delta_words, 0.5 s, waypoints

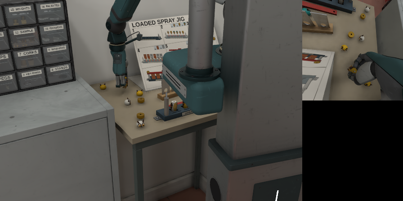R -119 501 1316, 11 80 59, -16 61 -78, 8, tips 17 48 120, 22 70 99, 5 73 105. Base. Camera 551, -1 42 91, 100 2 0

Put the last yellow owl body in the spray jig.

R right 61 up 86 near 18 cw 44 tipleft 1 close 8t501508496i500499500m500499500 B500500500
